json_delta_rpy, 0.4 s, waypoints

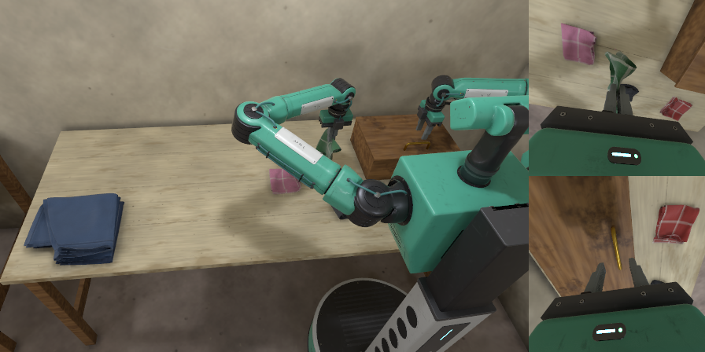R 523 -182 237, 0 0 -100, -100 3 0, 45. L 502 206 263, 0 0 -100, 2 -100 0, 4. Base. Camera -477 643 1169, 66 -13 -74, -15 -99 3

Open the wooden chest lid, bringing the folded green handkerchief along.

{"right": {"position": {"x": -1.1, "y": -1.7, "z": -19.9}, "rotation": {"roll": 0.0, "pitch": 0.0, "yaw": 0.1}}, "left": {"position": {"x": 0.1, "y": 0.3, "z": -0.2}, "grip": 0.02}, "base": {"forward": 0.1, "left": -0.1, "turn_left": 0.0}}
